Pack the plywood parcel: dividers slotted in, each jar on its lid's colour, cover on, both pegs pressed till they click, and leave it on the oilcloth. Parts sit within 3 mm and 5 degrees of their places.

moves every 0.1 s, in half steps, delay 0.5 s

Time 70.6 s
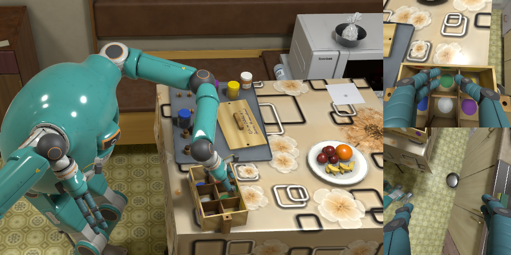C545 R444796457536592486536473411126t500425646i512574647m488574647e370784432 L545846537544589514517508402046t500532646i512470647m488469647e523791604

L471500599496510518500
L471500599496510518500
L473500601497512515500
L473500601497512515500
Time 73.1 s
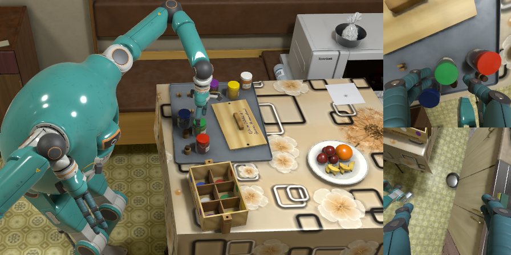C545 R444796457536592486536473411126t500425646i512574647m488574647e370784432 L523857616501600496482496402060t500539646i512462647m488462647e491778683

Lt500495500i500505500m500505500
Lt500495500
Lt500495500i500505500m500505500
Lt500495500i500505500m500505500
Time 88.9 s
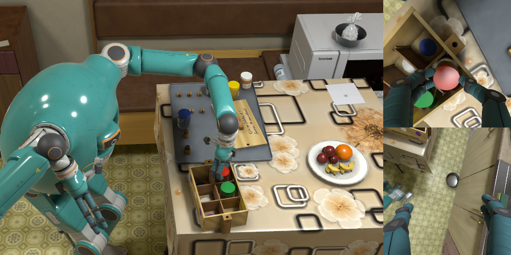C545 R444796457536592486536473411126t500425646i512574647m488574647e370784432 L542859550501600502554498584042t500530645i512471647m488471647e524796622

L500484500i500499500m500498500
L500492500t500501500
Lm500499500
Lt500501500
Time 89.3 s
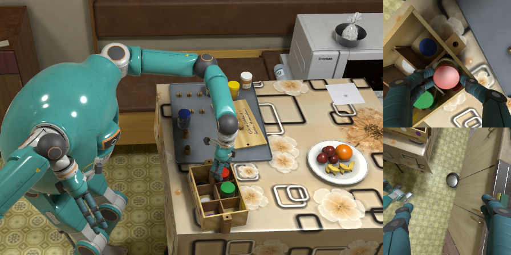C545 R444796457536592486536473411126t500425646i512574647m488574647e370784432 L542856550501600502554498584047t500532645i512468647m488468647e524795622

hold
L500496503
L500476503e501480504
L499456511500504500500t500504500i500496500m500496500
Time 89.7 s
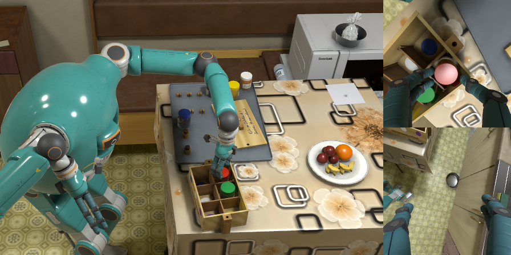C545 R444796457536592486536473411126t500425646i512574647m488574647e370784432 L542855550501600502554498584049t500534645i512467647m488467647e524794622

L499458547500516500500t500506500i500494500m500495500
L497472587500526500500
L496488608500530500500
L496496611500528500500
L496500611500528500500
L496500611500528500500
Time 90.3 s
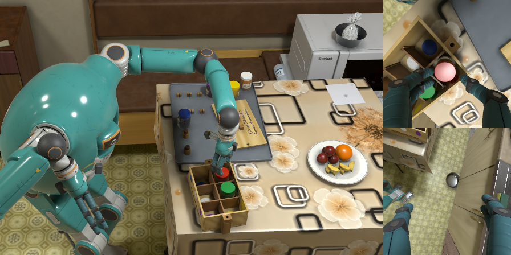C545 R444796456536592486536473411126t500425646i512574647m488574647e370784432 L542848553501600501557498582053t500536645i512466647m488465647e524790627

L496500611501528502500
L494500612501528502500
L494500612500528500500
L496500611500528500500
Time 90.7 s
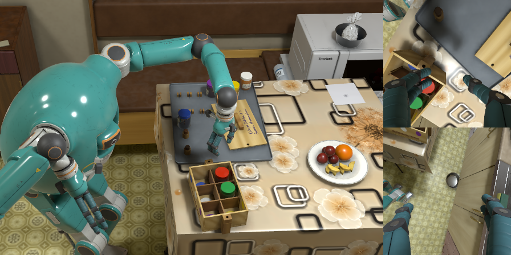C545 R444796457536592486536473411126t500425646i512574647m488574647e370784432 L541846579502600501575498566060t500539645i512462647m488462647e518787650

L496500611502528499500
L496500611502528499500
L496500611500528500500
L496500611500528500500
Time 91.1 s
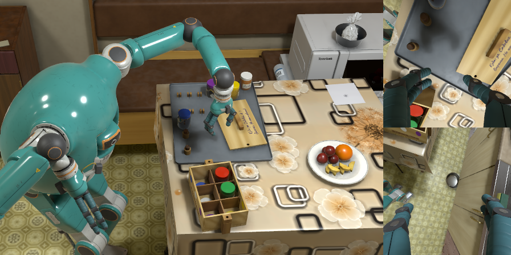C545 R444796457536592486536473411126t500425646i512574647m488574647e370784432 L540846601502600501586498551060t500539645i512462647m488462647e505782670

L494500612500528500500
L496500611500528500500
L497498612502528499500
L496500611503528500500
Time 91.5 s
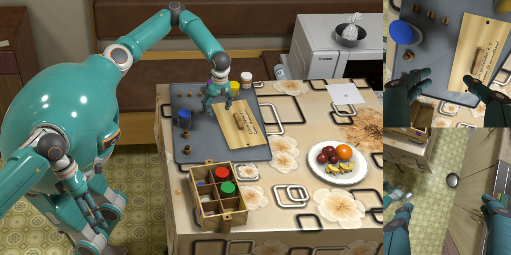C545 R444796457536592486536473411126t500425646i512574647m488574647e370784432 L539846626503600501595497531060t500539645i512462647m488462647e489774684

L494502609500530500500e459482509
L495506603500532500500
L498518581500528500500
L497532554501518502500
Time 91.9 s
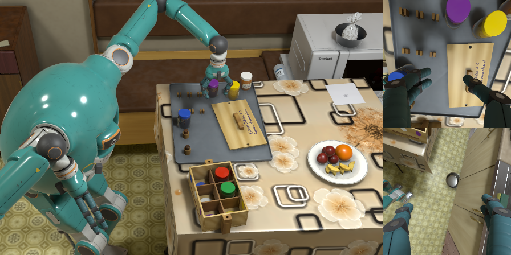C545 R444796457536592486536473411126t500425646i512574647m488574647e370784432 L539846650503600500599497511060t500539645i512462647m488462647e474765689

L499534524502510499500
L501530507
L500516500
hold
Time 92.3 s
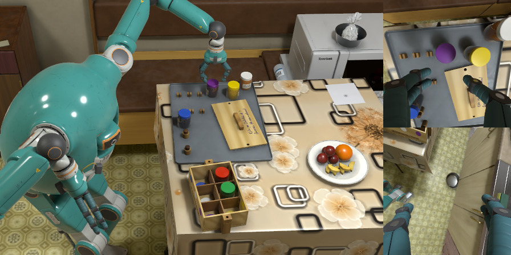C545 R444796457536592486536473411126t500425646i512574647m488574647e370784432 L538848675503600499599497486060t500539645i512462647m488462647e468762690

hold
hold
L500512500
L500524500
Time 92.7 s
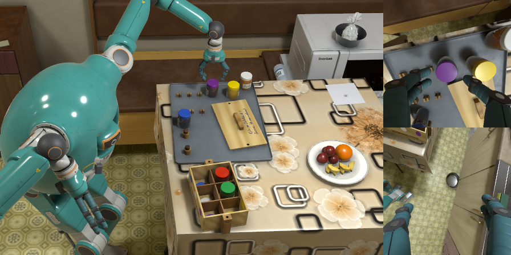C545 R444796457536592486536473411126t500425646i512574647m488574647e370784432 L538854679504600500598496482060t500539645i512462647m488462647e469763690

L500528500
L500524500
L500514500
L500504500
hold
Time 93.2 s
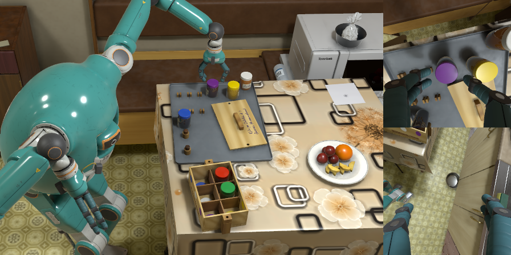C545 R444796457536592486536473411126t500425646i512574647m488574647e370784432 L537855679504600500598496482060t500539645i512462647m488462647e470764690

Lt500496500i500504500m500504500
Lt500495500i500505500m500505500
Lt500495500i500505500m500505500
Lt500495500i500505500m500505500
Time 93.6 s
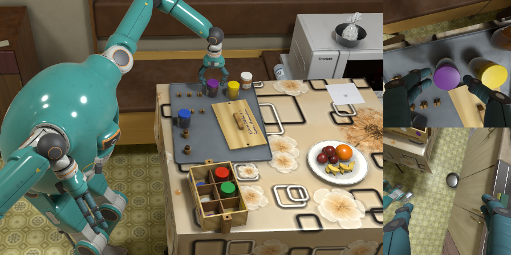C545 R444796457536592486536473411126t500425646i512574647m488574647e370784432 L538860679504600500598496482060t500539645i512462647m488462647e471765690

Lt500495500i500505500m500506500
Lt500495500i500505500m500506500
Lt500501500i500505500m500506500
Lt500495499i500504499m500504499
Lt500484496i500511497m500512497
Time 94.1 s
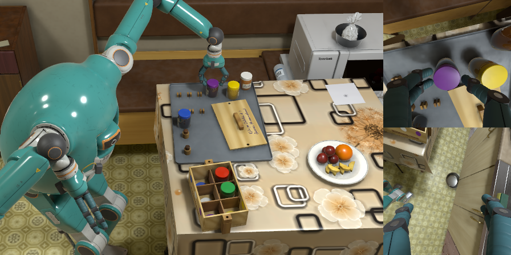C545 R444796457536592486536473411126t500425646i512574647m488574647e370784432 L538860679504600500598496482051t500535645i512466647m488467647e471765690

Lt500473491i500517495m500518494
L500496500t500471490i500520494m500521493
L500484500i500521494m500522493
L500470500
L500466500
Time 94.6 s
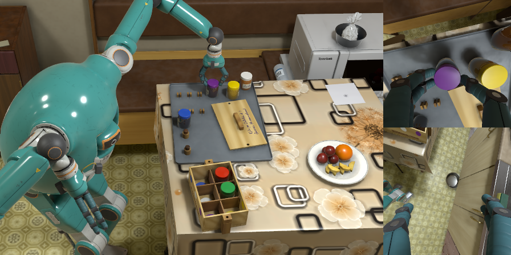C545 R444796457536592486536473411126t500425646i512574647m488574647e370784432 L538860679504600500598496482043t500531645i512471646m488472647e471765690

L502470499
L502482499
hold
hold
L499474498
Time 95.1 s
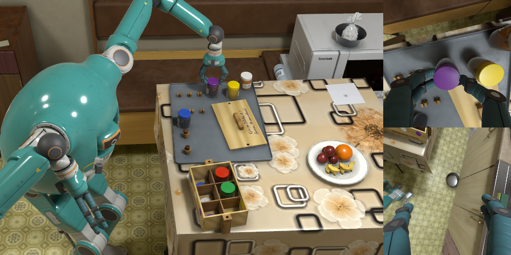C545 R444796457536592486536473411126t500425646i512574647m488574647e370784432 L538855679504600500598496482042t500530645i512471646m488472647e469763690

L499446496500502500500
L500424484500510500500
L499416470500518500500
L499426447500526500500
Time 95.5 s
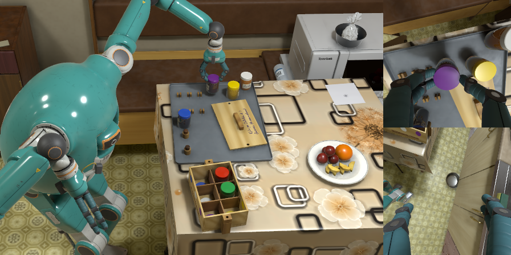C545 R444796457536592486536473411126t500425646i512574647m488574647e370784432 L538853679504600500598496482042t500530645i512471646m488472647e469763690

L498446427500534500500e507508502
L498468410498536501500
L498484397498536501500
L497494390500536500500
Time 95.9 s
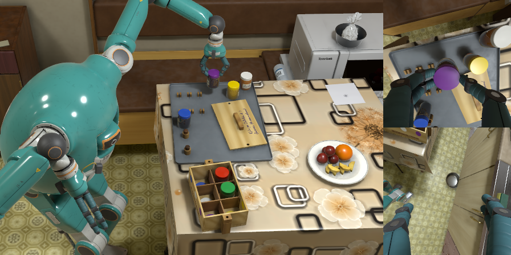C545 R444796457536592486536473411126t500425646i512574647m488574647e370784432 L538841676504600500597496477042t500530645i512471646m488472647e465760690

L497496390500534500500
L496498388500534500500
L496500388500534500500
L497498390498534501500
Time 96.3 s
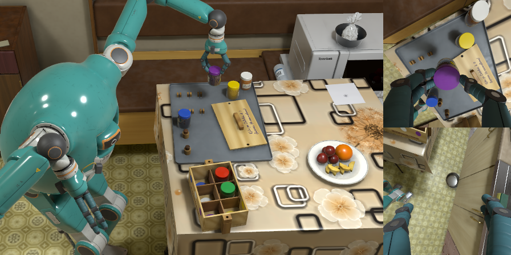C545 R444796457536592486536473411126t500425646i512574647m488574647e370783432 L537831659504600499589496454042t500530645i512471646m488472647e469762690

L497498390498534501500
L496498388500534500500e580530447
L497498390500534500500
L497498390497534500500
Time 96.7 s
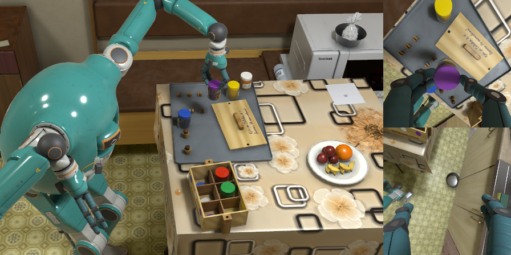C545 R444796457536592486536473411126t500425646i512574647m488574647e370783432 L536831631503600498571497429042t500530645i512471646m488472647e482768686

L497498390497534500500
L497498390500534500500
L497498390500534500500
L494498390500534500500e551510406
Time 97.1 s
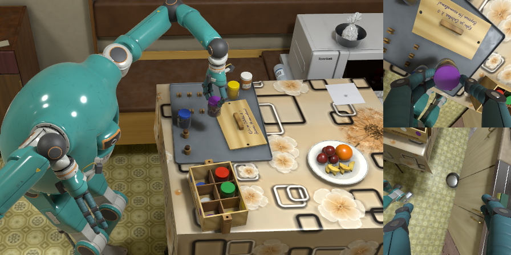C545 R444796457536592486536473411126t500425646i512574647m488574647e370783432 L535830607502600498550497413042t500530645i512471646m488472647e500776675

L496498391499534498500
L497498390499534498500
L497498390500534500500
L497496390500534500500
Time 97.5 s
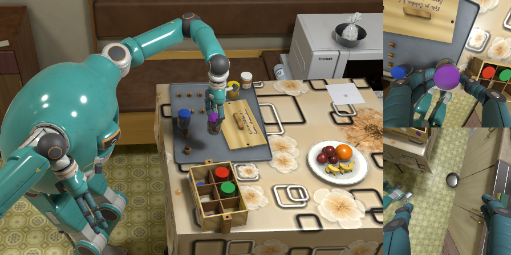C545 R444796457536592486536473411126t500425646i512574647m488574647e370783432 L534831582501600497526497403042t500530645i512471646m488472647e515782656

L496498391497534500500
L497498390497534500500
L497498390499534498500
L496498391499534498500
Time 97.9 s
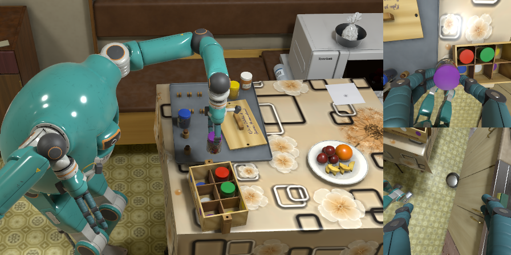C545 R444796457536592486536473411126t500425646i512574647m488574647e370783432 L534831561501600497503497400042t500530645i512471646m488472647e523784633

L495498394499534498500
L495502404499532498500
L498510420499528498500
L501522453499520498500
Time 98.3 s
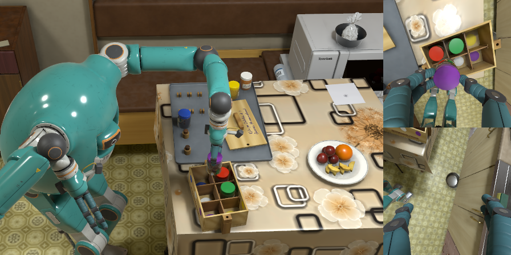C545 R444796457536592486536472411126t500425646i512574647m488574647e370783432 L533831536499600497477497403042t500530645i512471646m488472647e524784609

L500528484499512498500
L500526500497506500500
L500516500
L500506500500500500500
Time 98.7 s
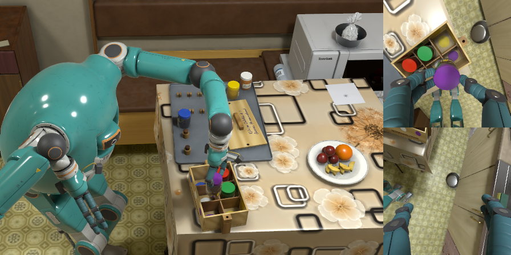C545 R444796456536592486536473411126t500425646i512574647m488574647e370783432 L532832512499600497451497413042t500530645i512471646m488472647e518784587

hold
hold
L500498500
L500500500
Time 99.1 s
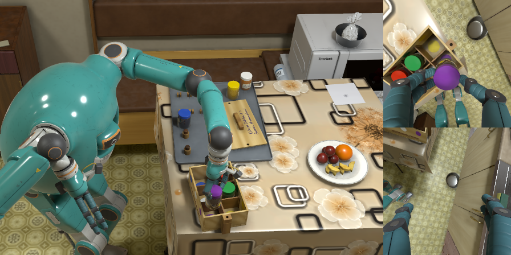C545 R444796457536592486536473411126t500425646i512574647m488574647e370783432 L532837510499600496446496416042t500530645i512471646m488472647e517787585

L498514501
L498530501502500499500
L500546503
L500556500
L500558500
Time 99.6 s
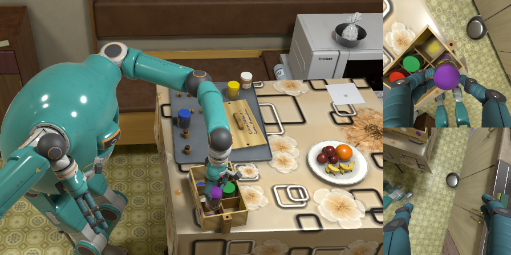C545 R444796457536592486536473411126t500425646i512574647m488574647e370784432 L532838510499600497446497416042t500530645i512471646m488472647e517787585

L500550500
L498534501
L500520500
L500514500
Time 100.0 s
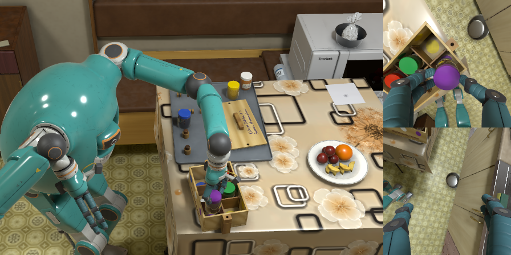C545 R444796457536592486536473411126t500425646i512574647m488574647e370784432 L532846510500600497446498416042t500530645i512471646m488472647e517792585

L500514500t500479494i500516496m500517496
L500510500t500493499i500506499m500506499
Lt500501500i500499500m500499500
Lt500502500i500498500m500498500
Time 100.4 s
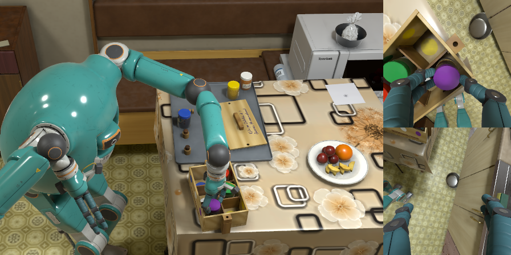C545 R444796457536592486536473411126t500425646i512574647m488574647e370784432 L532856510500600497446498416042t500530645i512471646m488472647e517797585

L499498498t500500499i500500499m500500499
L497490500t500501500i500499500m500499500
L498482501t500502500i500499500m500499500
L500480500i500499500m500499500
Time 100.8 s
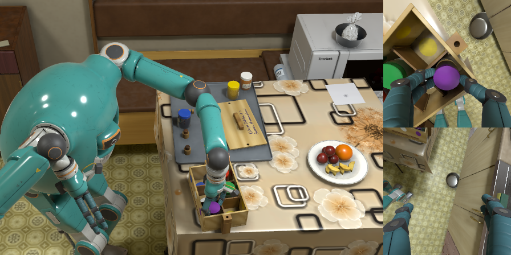C545 R444796457536592486536473411126t500425646i512574647m488574647e370783432 L532859510500600497446498416044t500532645i512470647m488471647e517798585

L500484500t500500499
L500490500t500499500i500499500m500498500
Lt500500501
Lt500500501m500499500
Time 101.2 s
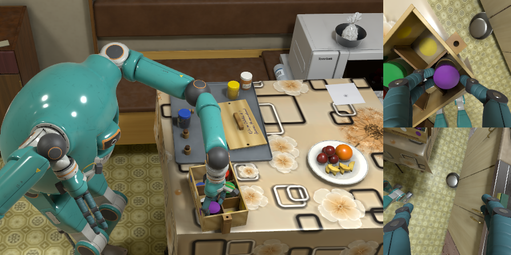C545 R444796457536592486536473411126t500425646i512574647m488574647e370784432 L532856510500600497446497416049t500534645i512468647m488468647e517797585

hold
L500498500
L500482500
L504464505502500499500
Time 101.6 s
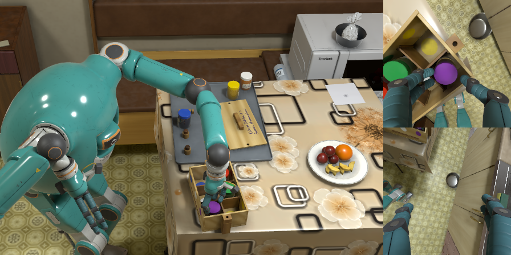C545 R444796457536592486536473411126t500425646i512574647m488574647e370784432 L531855510500600497446498416050t500534646i512467647m488467647e517796585

L518452519509500495500
L531450536517500489500
L543472550520500487500
L545500556521500488500
L532522541518500491500
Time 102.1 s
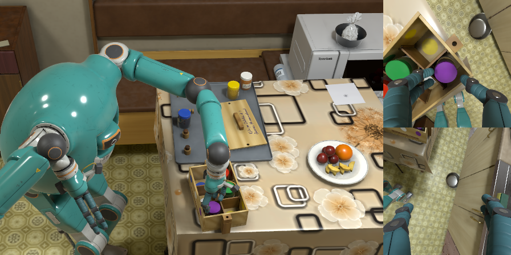C545 R444796457536592486536473411126t500425646i512574647m488574647e370784432 L532850511500600499446499416050t500534646i512467647m488467647e517793585

L516532518511500494500
L504532505505500496500
L501526502
L500514500
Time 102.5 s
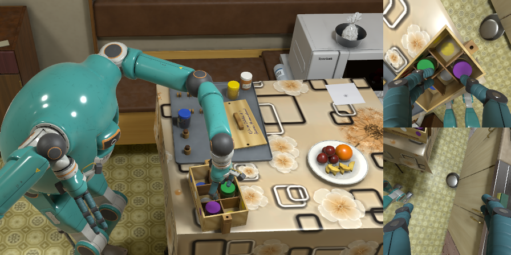C545 R444796457536592486536473411126t500425646i512574647m488574647e370784432 L540845521508599512446514417050t500534646i512467647m488467647e518788587

hold
L499500498
hold
L500500500
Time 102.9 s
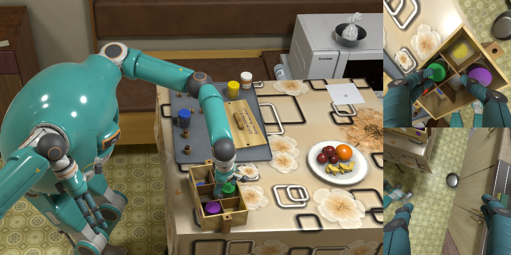C545 R444796457536592486536473411126t500425646i512574647m488574647e370784432 L543852524512598517447520418050t500534646i512467647m488467647e518790587

hold
L500504500
L500512500
L500518500
L500518500
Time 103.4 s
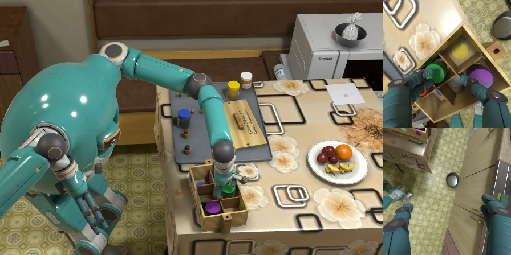C545 R444796457536592486536473411126t500425646i512574647m488574647e370784432 L543852524512598516447520418050t500534646i512467647m488467647e518791586

L498512497
L496506495
L495502497
Lt500501500
L499496498t500502500
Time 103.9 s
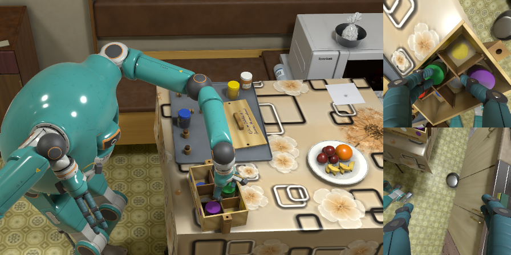C545 R444796457536592486536473411126t500425646i512574647m488574647e370784432 L543855524512598517447520418050t500534646i512467647m488467647e518792586

L500486500
L501478502t500502500
L502478503
L503486500
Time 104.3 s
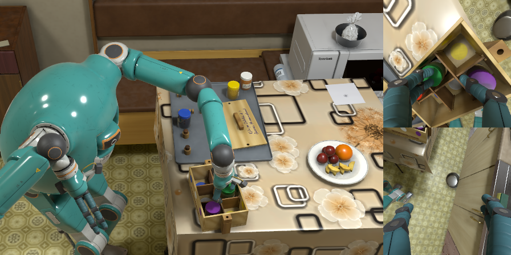C545 R444796457536592486536473411126t500425646i512574647m488574647e370783432 L542856523512598517447520418048t500533646i512467647m488467647e518793586

L502494499
L500498500
hold
hold
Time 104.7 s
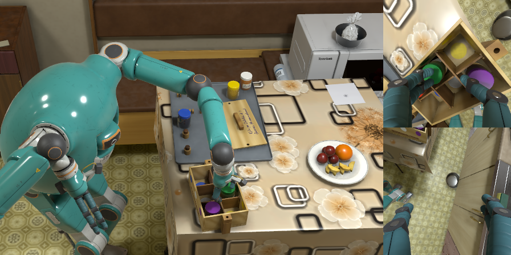C545 R444796457536592486536473411126t500425646i512574647m488574647e370784432 L542852523512598516447520418050t500534646i512467647m488467647e518791586

L491500525498502501500t500505500i500494500m500495500
L483498552498506501500
L475496578497508502500
L467494597495510504500i500498500
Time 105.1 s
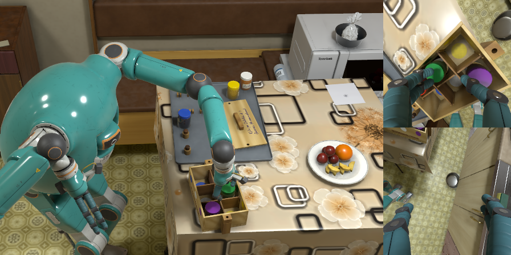C545 R444796457536592486536473411126t500425646i512574647m488574647e370784432 L542851523512598517447520418050t500535646i512467647m488467647e518790586

L464496605495510507500
L463496608495510507500
L465494607497510505500
L465494607497510505500
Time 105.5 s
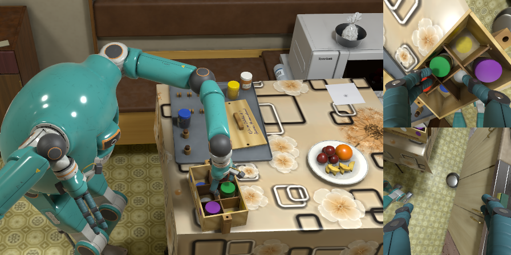C545 R444796457536592486536473411126t500425646i512574647m488574647e370784432 L539851533512598514444518419059t500539646i512462647m488463647e522790599

L465494607497512505500
L463494608497512505500
L464494605495510507500
L465496607495510507500
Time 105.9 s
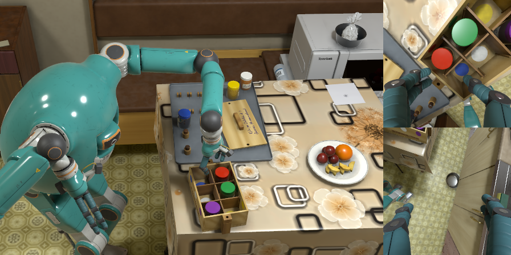C545 R444796457536592486536473411126t500425646i512574647m488574647e370784432 L531850557510599509437513424060t500539646i512462647m488462647e524789626

L465496607497510505500
L464494605498510507500
L464494605498512507500
L465494607497512505500
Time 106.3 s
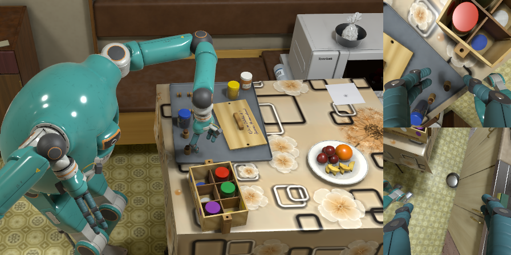C545 R444796457536592486536473411126t500425646i512574647m488574647e370784432 L522848583506600504429507430060t500539646i512462647m488462647e517786652

L465496607495512507500
L467500603495512507500
L475514581497510505500
L482528555498506504500
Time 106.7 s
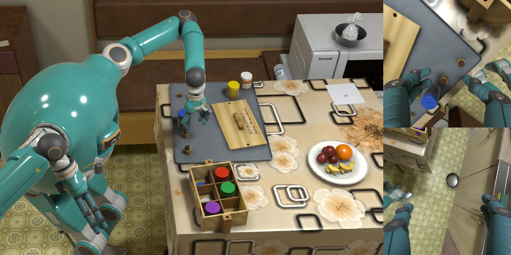C545 R444796457536592486536473411126t500425646i512574647m488574647e370784432 L514847607503600501423503436060t500539646i512462647m488462647e500778676

L493534526500504503500
L499530508
L501516502
L499504498
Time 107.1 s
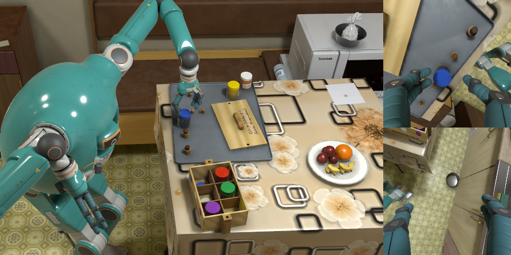C545 R444796457536592486536473411126t500425646i512574647m488574647e370784432 L508848625499600498419498442060t500539646i512462647m488462647e475765689

hold
L500500500
L501502502
L503512500
